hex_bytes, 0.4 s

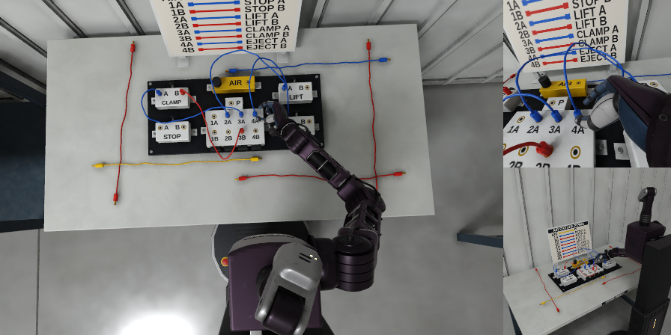R 21 1176 312, -73 67 14, 22 4 97, 14, tips 13 21 104, 13 58 105, 6 36 62, -9 34 55, -18 33 50. Base. Camera 2113, -1 99 11, 100 1 0

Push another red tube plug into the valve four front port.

A3F7BB41B8077457E4D3F800800800800800800800800800800800800800800800800800800
